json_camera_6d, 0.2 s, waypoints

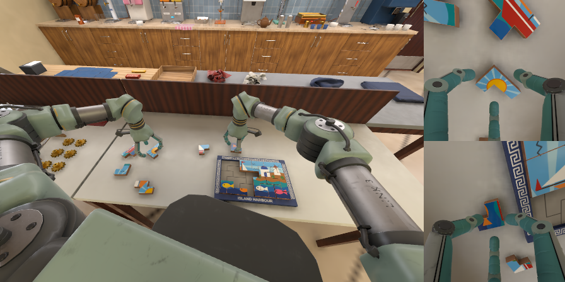R 116 19 711, 0 67 75, -82 43 -39, 43, tips 0 -29 146, 26 15 147, -25 15 147. L -306 35 695, 0 67 75, -63 -58 51, 72, tips 0 44 146, 38 -22 146, -38 -23 146. Base. Head 19 48. Camera 587, 0 -66 -75
{"right": {"position": [0.116, 0.019, 0.711], "rotation": [0.579, 0.609, -0.543, -0.816, 0.432, -0.385], "gripper": 0.043, "thumb": [0.000, -0.029, 0.146], "index": [0.026, 0.015, 0.147], "middle": [-0.025, 0.015, 0.147]}, "left": {"position": [-0.306, 0.035, 0.695], "rotation": [-0.775, 0.471, -0.422, -0.632, -0.579, 0.514], "gripper": 0.072, "thumb": [0.000, 0.044, 0.146], "index": [0.038, -0.022, 0.146], "middle": [-0.038, -0.023, 0.146]}, "base": [0.000, 0.000, 0.000], "head": [0.328, 0.839]}

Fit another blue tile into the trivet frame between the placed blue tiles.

{"right": {"position": [0.115, 0.027, 0.720], "rotation": [0.586, 0.604, -0.541, -0.810, 0.437, -0.390], "gripper": 0.043, "thumb": [0.000, -0.029, 0.146], "index": [0.025, 0.014, 0.147], "middle": [-0.025, 0.015, 0.147]}, "left": {"position": [-0.306, 0.035, 0.695], "rotation": [-0.775, 0.471, -0.422, -0.633, -0.579, 0.515], "gripper": 0.072, "thumb": [0.000, 0.043, 0.146], "index": [0.038, -0.022, 0.146], "middle": [-0.039, -0.022, 0.146]}, "base": [0.000, 0.000, 0.000], "head": [0.327, 0.839]}
